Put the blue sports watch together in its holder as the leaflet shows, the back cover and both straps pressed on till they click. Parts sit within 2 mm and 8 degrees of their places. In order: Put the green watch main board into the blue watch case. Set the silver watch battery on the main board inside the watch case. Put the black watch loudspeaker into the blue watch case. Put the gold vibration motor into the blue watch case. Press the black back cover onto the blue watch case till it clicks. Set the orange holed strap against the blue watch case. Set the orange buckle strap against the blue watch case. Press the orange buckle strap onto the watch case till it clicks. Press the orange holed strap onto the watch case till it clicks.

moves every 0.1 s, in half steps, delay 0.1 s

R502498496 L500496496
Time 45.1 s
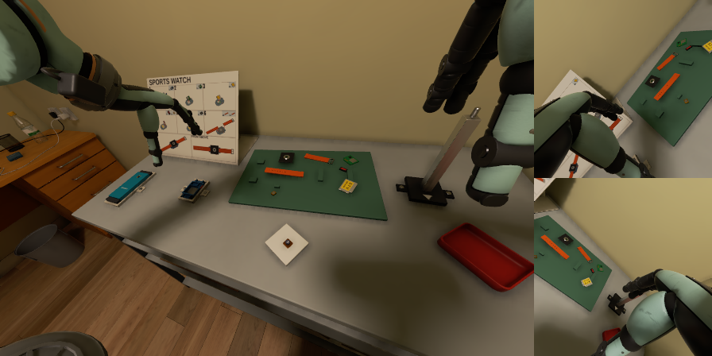C542 R529519275500600500540500591080t513490603i518589604m503590605e587487224 L454538318500600500460500408081t513510603i518411604m503410605e385503253 E525524

R500492496 L500492496
R500482494e498486492 L500482494e502482498
R500472494502500500500e496470486 L498472494502500500500e502466494
R498462492e494458484 L498462492e500452496
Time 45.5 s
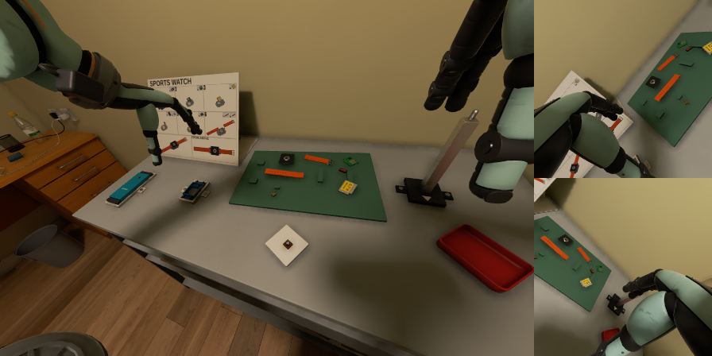C542 R529518275500600500540500591080t513490603i518589604m503590605e587488223 L455537319500600500460500408081t513510603i518411604m503410605e386503253 E525524

R498456492e494452484 L498454492502500500500e500446500
R500450494502500500500e492448482 L500448496e502442502
R502446498e492448482 L500446498e504442502
R502450498e492452484 L502448498e502444500
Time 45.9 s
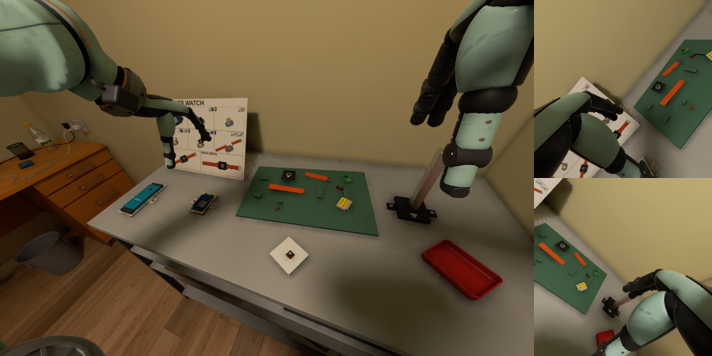C539 R532521281500600501541499591080t513490603i518589604m503590605e588490225 L458540326500600501459501409081t513510603i518411604m503410605e389505259 E525524

R502456498e494454488 L502454498e502448500
R502462498e494456490 L500460498e502450500
R502460498e494456490 L500460496e502448496
R502456498e494456488 L500456496e504446496
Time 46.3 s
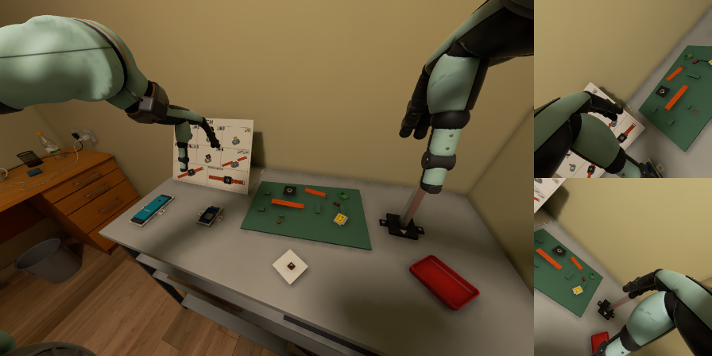C536 R535524288500600501542499591080t513490603i518589604m503590605e589492228 L462543333500600501459501409081t513510603i518411604m503410605e393506266 E525524

R502456496e494456488 L502454496e506446496
R502460496e494458490 L502460498e506446496
R502458498500500500500e494458492 L500458498e508446494
R502458500e494458492 L500460498e506446494
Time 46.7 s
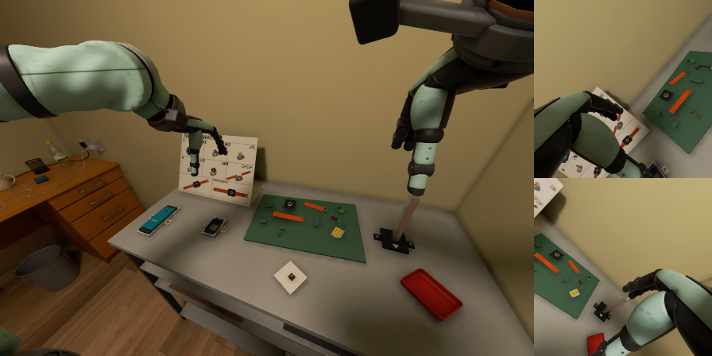C533 R538527294500600501542499591080t513490603i518589604m503590605e590494231 L465546339500600501458501409081t513510603i518411604m503410605e397506271 E525524

R502460498e494458492 L502460498e508448496
R502460498e494458492 L502458498e508448496
R502460498e494458492 L502458498e508448496
R502458498e494458492 L500456498e508448496
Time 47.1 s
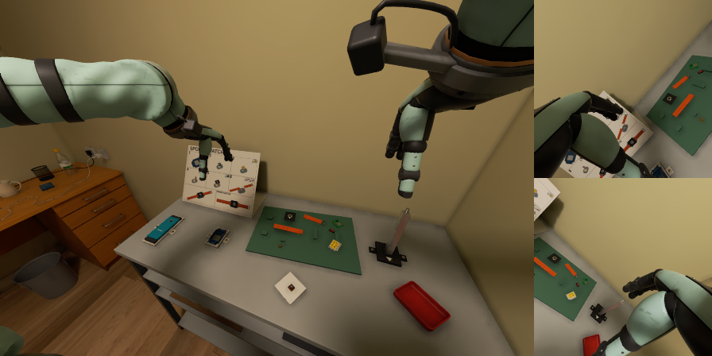C531 R541530300500600501542499591080t513490603i518589604m503590605e591495234 L468549345500600501458501409081t513510603i518411604m503410605e401505276 E525524

R502458498e494458494 L500456498e510448496
R502456500500500500500e492458494 L502456498e510448496
R502458500e494458494 L502460498500500500500e510452498
R502460498e494460494 L502460498e508454498
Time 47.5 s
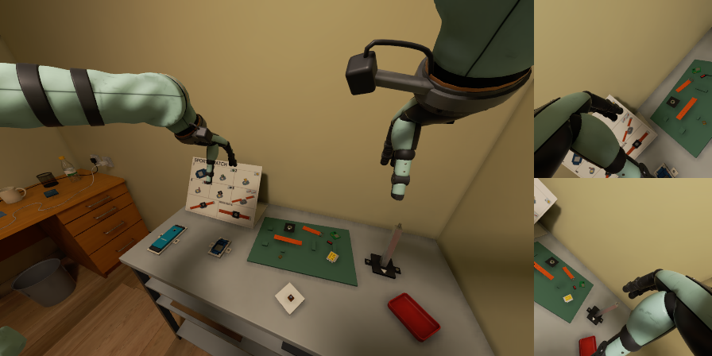C529 R543531305500600500542499591080t513490603i518589604m503590605e592497237 L470550350500600501458501409081t513510603i518411604m503410605e405505279 E525524

R502464498e496462494 L502464498e508454500
R502474498e498464498 L502472498500500500500e508456502
R502484498500500502500e500476500 L502482498e506470502
R502492500
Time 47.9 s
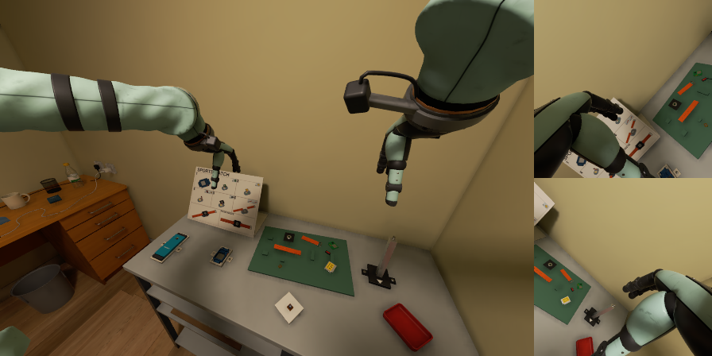C527 R545535309500600500543499590080t513490603i518589604m503590605e593498239 L472554354500600500458500409081t513510603i518411604m503410605e408504283 E525524

L502496498
R502496498500500500500
L500494498500500500500
hold
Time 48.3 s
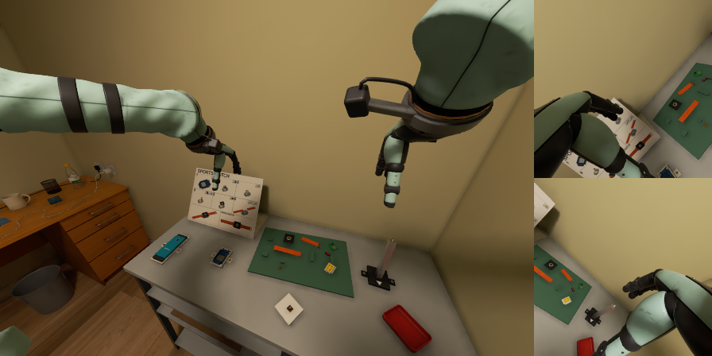C527 R546535309500600500543500590080t513490603i518589604m503590605e593497239 L472554355500600500458500409081t513510603i518411604m503410605e408503283 E525524

B500501501
B502505508
B505513521
B507523537
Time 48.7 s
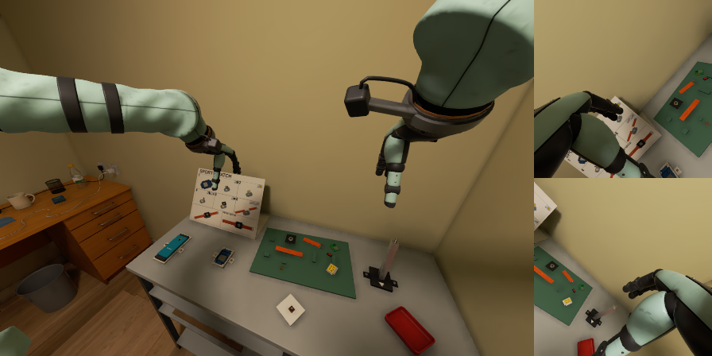C527 R546535309499600500543500591080t513490603i518589604m503590605e593497239 L472554355500600500458500409081t513510603i518411604m503410605e408503285 E525524

B509531550
B511537560
B513542567
B513545570
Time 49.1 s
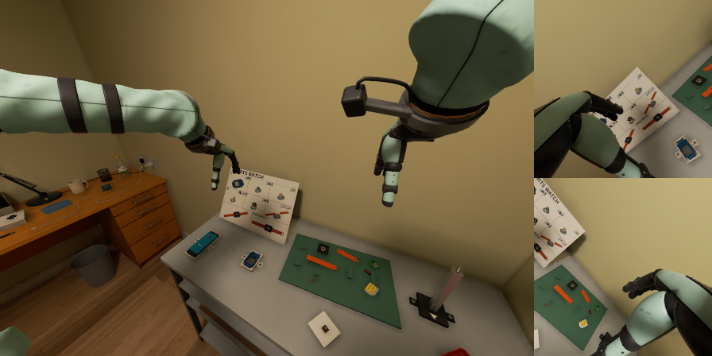C527 R545535310499600500542500591080t513490603i518589604m503590605e594497235 L472554355500600500458500409081t513510603i518411604m503410605e411504284 E525524

B513544569
B512541565
B511536558
B509529548
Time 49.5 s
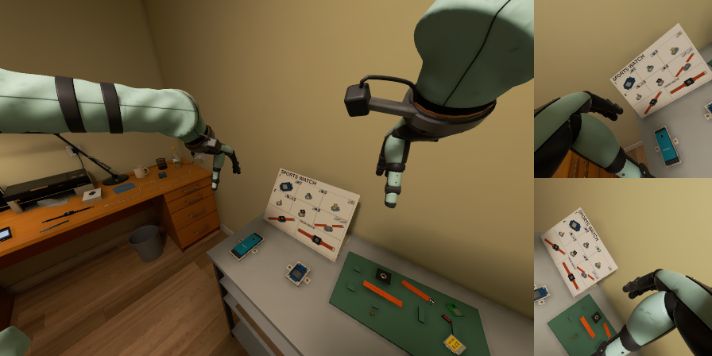C527 R546535309500600500543500590080t513490603i518589604m503590605e595497234 L472554354500600500458500409081t513510603i518411604m503410605e411503282 E525524

B506521535
B503512519
B503506509
B506507513
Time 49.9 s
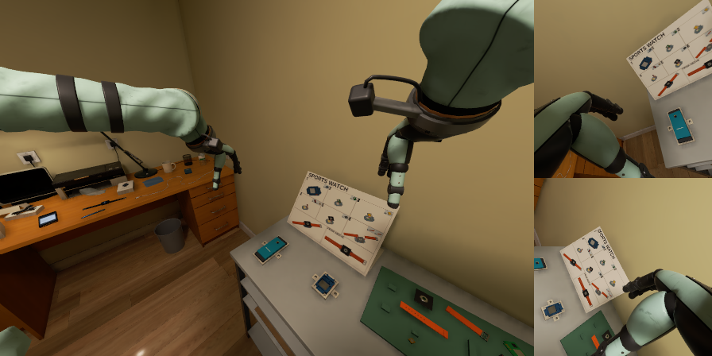C527 R546535308500600500543500590080t513490603i518589604m503590605e595497237 L473554354500600500458500409081t513510603i518411604m503410605e410503282 E525524

B511515527
B516524543
B520532555
B523537564
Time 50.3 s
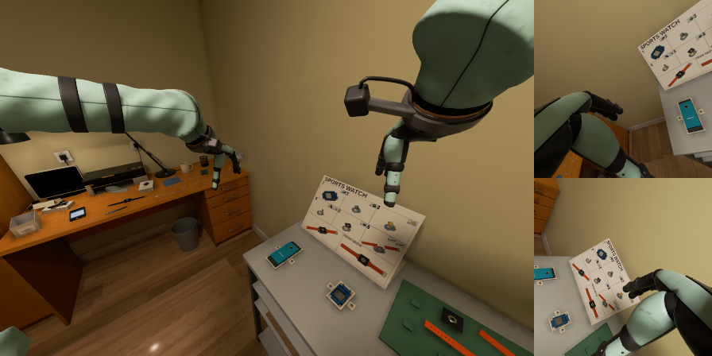C527 R545535310499600501543500591080t513490603i518589604m503590605e592497238 L472553355499600501458500409081t513510603i518411604m503410605e408503286 E525524

B525539568
B525539569
B523537565
B521533558
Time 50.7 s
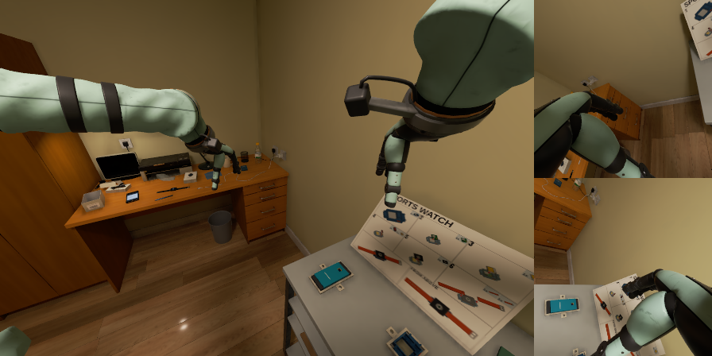C528 R546535309500600500543500590080t513490603i518589604m503590605e595497233 L472555354500600500458500409081t513510603i518411604m503410605e411503281 E525524

B517527546
B512518532
B506509517
hold
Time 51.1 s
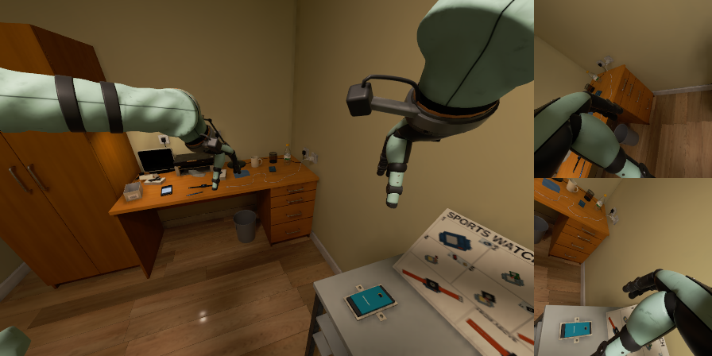C528 R546535308500600500543500590080t513490603i518589604m503590605e595497235 L473555354500600500458500409081t513510603i518411604m503410605e410503281 E525524

hold
hold
hold
hold
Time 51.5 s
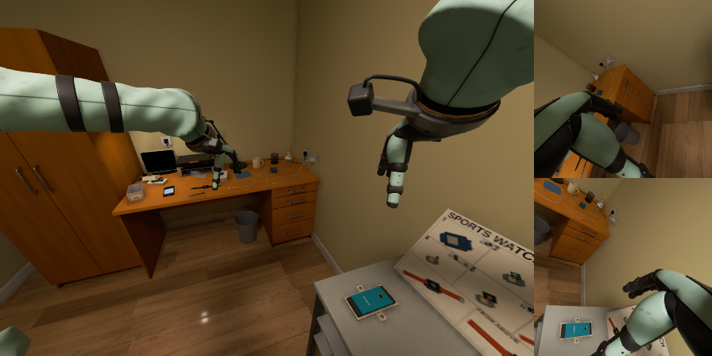C527 R546535309499600501543500590080t513490603i518589604m503590605e592497240 L472554355500600500458500409081t513510603i518411604m503410605e407503284 E525524

hold
L498498500
hold
hold
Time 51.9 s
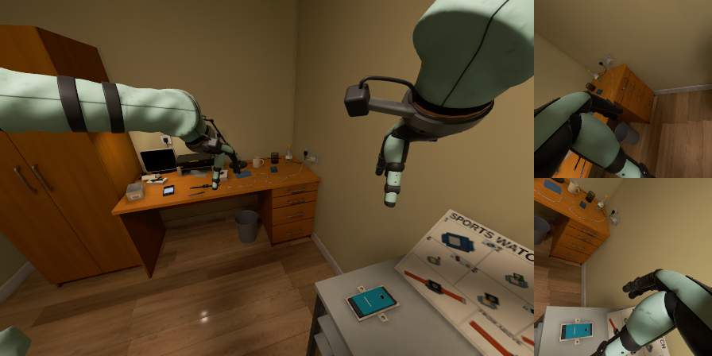C527 R546535309500600500543500590080t513490603i518589604m503590605e593497238 L472554355500600500458500409081t513510603i518411604m503410605e409503282 E525524

hold
E493502
E474506
E446513
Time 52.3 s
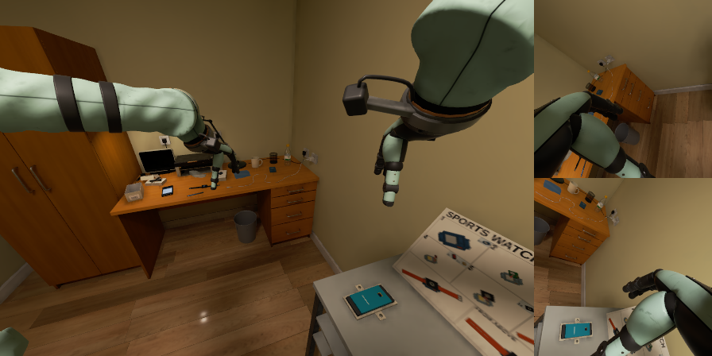C527 R544535310500600500541500591080t513490603i518589604m503590605e592497241 L470554354500600500459500409081t513510603i518411604m503410605e407503282 E524524

R500498498 E415520
E387527
E364532
E348536
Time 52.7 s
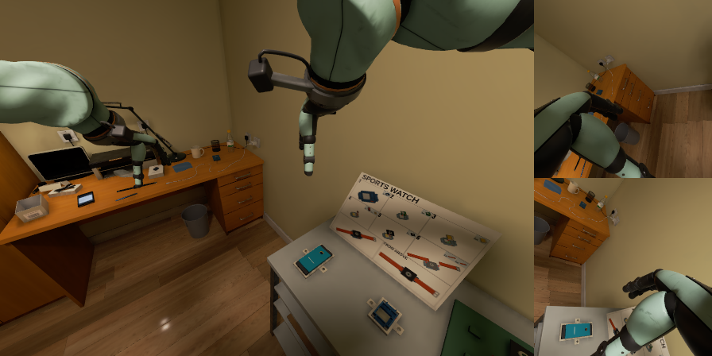C533 R510533321500600500505500600080t513490603i518589604m503590605e581495274 L425552335500600500495500400081t513510603i518411604m503410605e394501244 E503529

E340538
E340538
E349536
E365533
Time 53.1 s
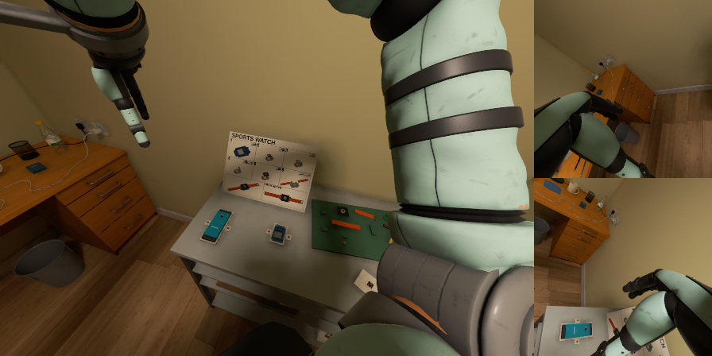C542 R448529307500600500440500580080t513490603i518589604m503590605e532491316 L373548264500600500560500420081t513510603i518411604m503410605e406498174 E463539

E389527
E418520
E451512
hold
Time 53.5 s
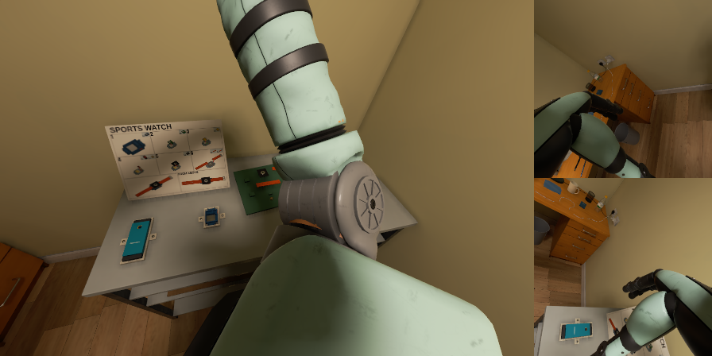C547 R417527276500600500410500544080t513490603i518589604m503590605e488489322 L370546203500600500590500456081t513510603i518411604m503410605e441496138 E436545

hold
hold
hold
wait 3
R504500500498500500500
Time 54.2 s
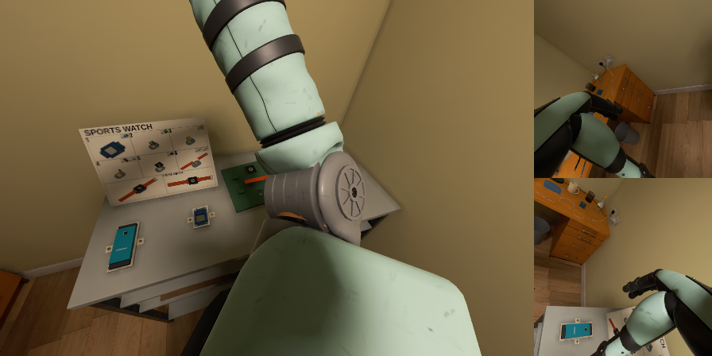C547 R415527272500600500408500539080t513490603i518589604m503590605e483489321 L372546197500600500592500461081t513510603i518411604m503410605e445495135 E433546

R502506496494500498500
R502514490488500497500
R503522484480500493500
R503530478471502489500
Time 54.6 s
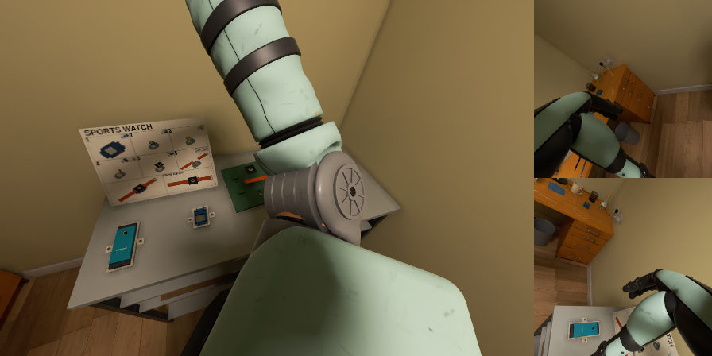C547 R415530270502600493408505539080t513490603i518589604m503590605e482491322 L372546197500600500592500461081t513510603i518411604m503410605e445495135 E433546

R505536474463504488500
R507540468457506484500
R510540461449508480500
R512538459441510477500
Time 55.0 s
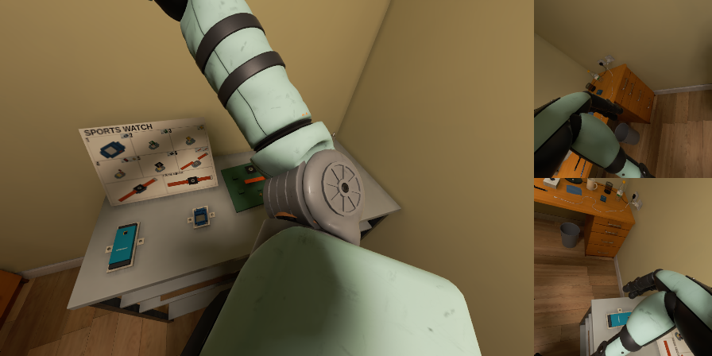C547 R416538262514593465412527538080t513490603i518589604m503590605e477499327 L372546197500600500592500461081t513510603i518411604m503410605e445495135 E433546

R516532459435514473500e480572541
R518522459430520465500
R516510463424524459500
R515500471418530454500
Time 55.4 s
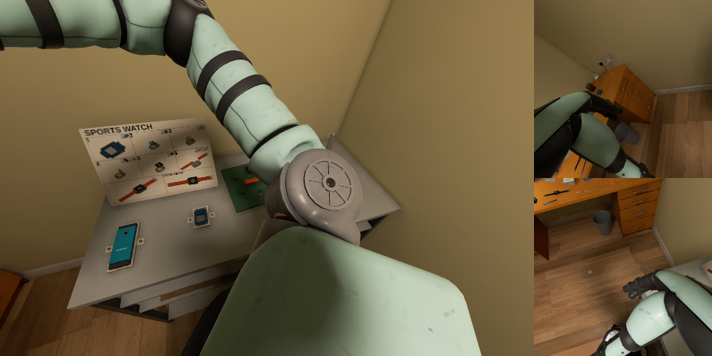C547 R420544251526560424428564526080t513490603i518589604m503590605e472514335 L372546197500600500592500461081t513510603i518411604m503410605e446495135 E433546

R509488488416534448500
R502476506411536440500
R495470526409538434500e524630537
R488468551407540428500e540634532
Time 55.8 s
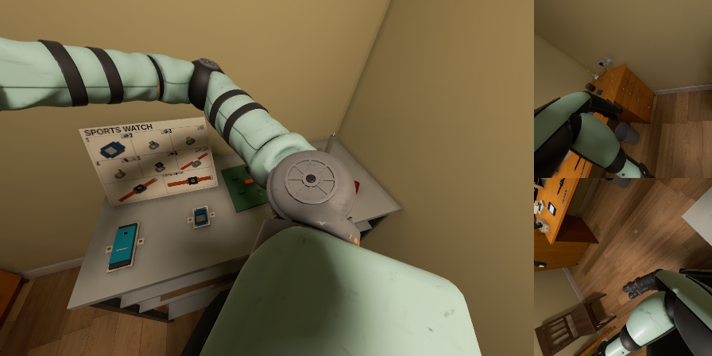C547 R420538249513492401467594488080t513490603i518589604m503590605e472537345 L372546197500600500592500461081t513510603i518411604m503410605e446495135 E433546

R481472577404538422500e553630526
R475480603400538418500e569626519
R474500627400536416500e583624510
R479518647398534417500e594614502
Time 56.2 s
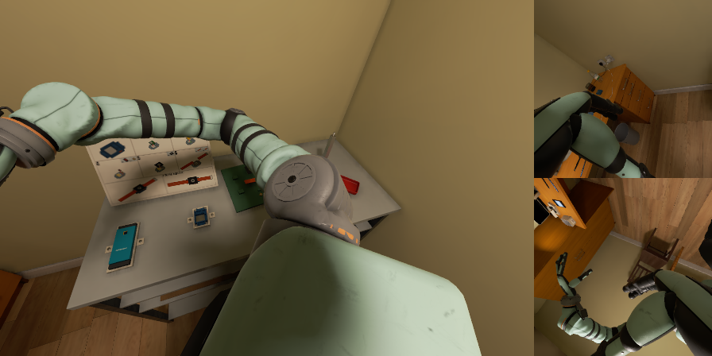C547 R412532268462438432510571430080t513490603i518589604m503590605e483564351 L372546197500600500592500461081t513510603i518411604m503410605e446495135 E433546

R485540663394532417500e606604493
R498562672392530421500e613594485
R516582675392530425500e621578476
R536598673393530431500e627564470
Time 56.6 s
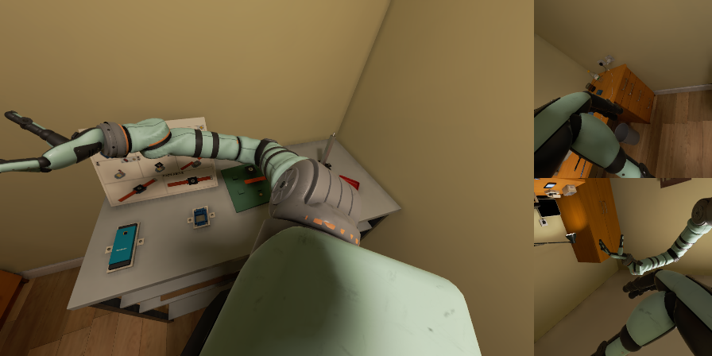C547 R407544306413452493512493401080t513490603i518589604m503590605e506586351 L372546197500600500592500461081t513510603i518411604m503410605e445495135 E433546

R558610666393530437500e628548464
R577618651395530445500 L502498498
R592618634400532451500
R605616617402534456500
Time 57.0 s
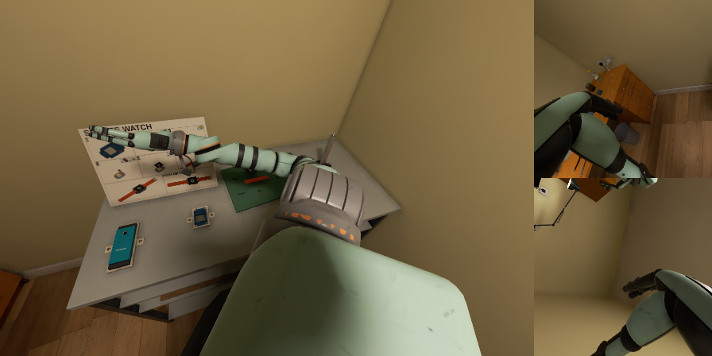C547 R418570342405510529472429436080t513490603i518589604m503590605e534595346 L372546197500600500592500461081t513510603i518411604m503410605e445495135 E433546

R617608599408536462500
R624596580414538468500
R625586564421540472500
R624574548429538475500
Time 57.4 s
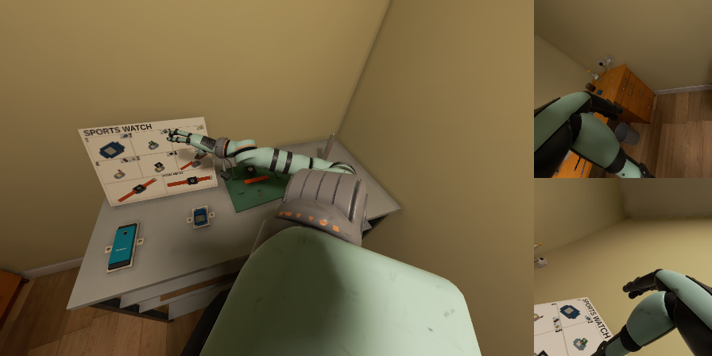C547 R443595364424558528440420501080t513490603i518589604m503590605e559593337 L371546197500600500592500461081t513510603i518411604m503410605e445495135 E433546

R618560537437536479500e574458459
R609548527445536482500e562456463
R601536517451534484500
R591528510457532486500
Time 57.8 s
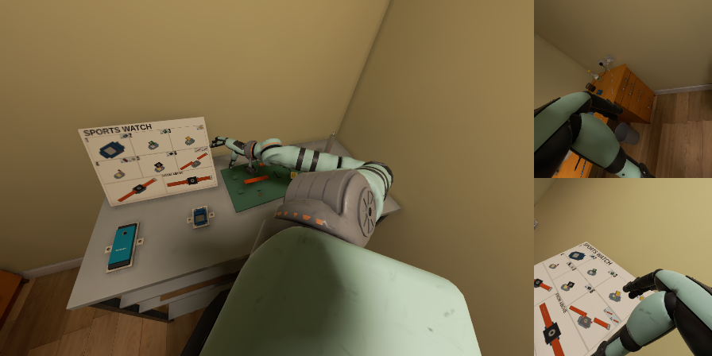C547 R468608372441579515435443550080t513490603i518589604m503590605e576584329 L371546197500600500592500461081t513510603i518411604m503410605e445495135 E433546

R578520506465528490500
R564514503472524491500
R550510500478518493500
R536504498484514495500
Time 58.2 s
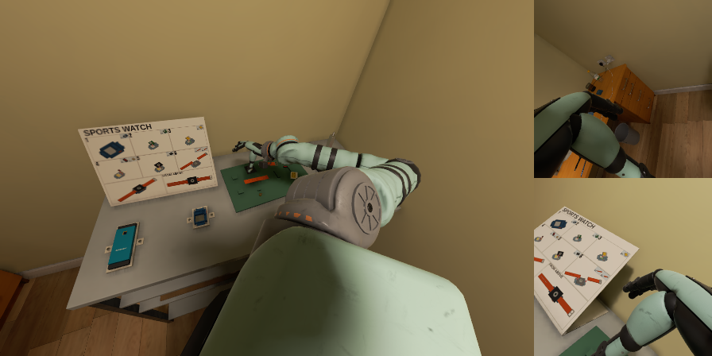C547 R485613374450586504444464574080t513490603i518589604m503590605e584576323 L371546197500600500592500461081t513510603i518411604m503410605e444495135 E433546

R524502499490510496500
R512500499494506496500
R504498500498502498500
hold
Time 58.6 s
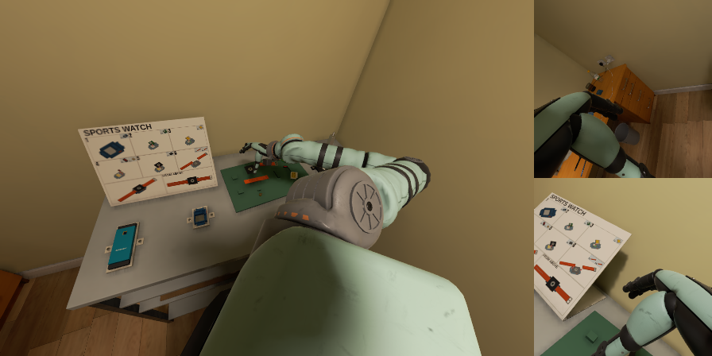C547 R489614374452588501448471580080t513490603i518589604m503590605e587573321 L371546197500600500592500461081t513510603i518411604m503410605e445495135 E433546

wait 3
R500496498
R500494498
hold
R500496498
hold
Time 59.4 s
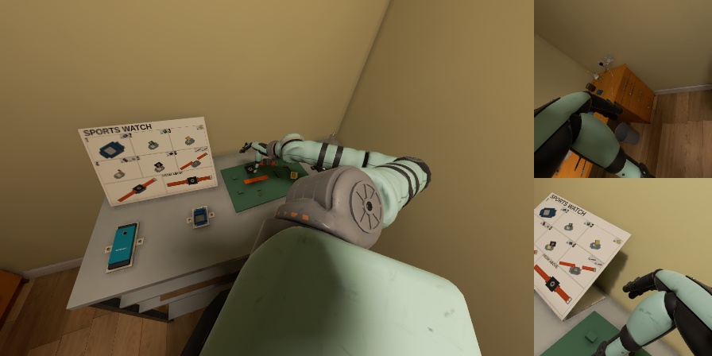C547 R489614374452588501448471580080t513490603i518589604m503590605e587573321 L371546197500600500592500461081t513510603i518411604m503410605e445495135 E433546

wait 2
Ri499500500m500489500
Ri497500500m500467492
Ri496500500m501453473
Ri496500500m502462461
Rm502481467
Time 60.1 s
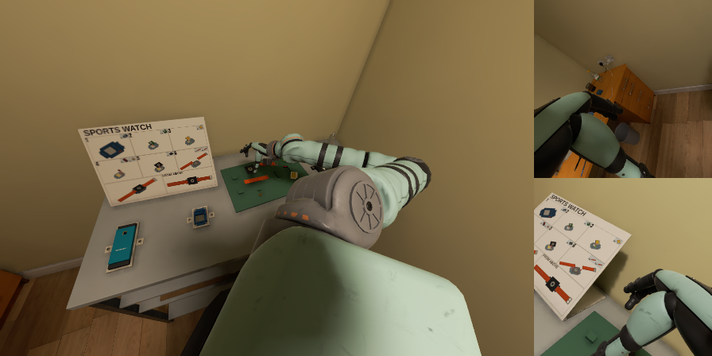C547 R489614374452588501448471580070t513490603i515589604m503555596e587573321 L371546197500600500592500461081t513510603i518411604m503410605e445495135 E433546

hold
hold
hold
R510502510500506498500t500504501i500495501
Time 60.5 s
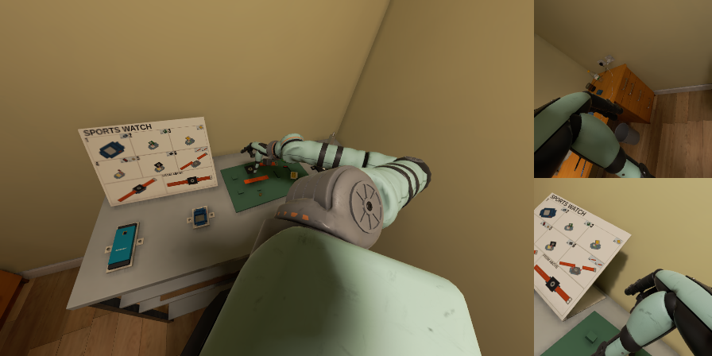C547 R489614374452588501448471580060t513490603i513588604m505537563e587573321 L371546197500600500592500461081t513510603i518411604m503410605e445495135 E433546

R521510521498514496500t500508500i500490497
R534518537496524494500t500511496i500488491
R546524550494534492500t500513490i500491488
R559530565492542490500t500512487i500492489
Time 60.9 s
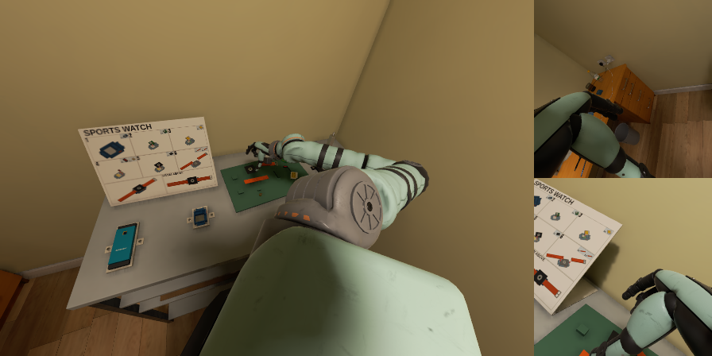C547 R494616379455589504455473585045t513498603i513575603m505536563e586576320 L371546197500600500592500461081t513510603i518411604m503410605e445495135 E433546

R567538575490548490500t500507491i500497494
R570542579490552490500i500497497e475536513
R572542581488554491500i500501500
R572544581488552491500t500503499i500497499m500500499
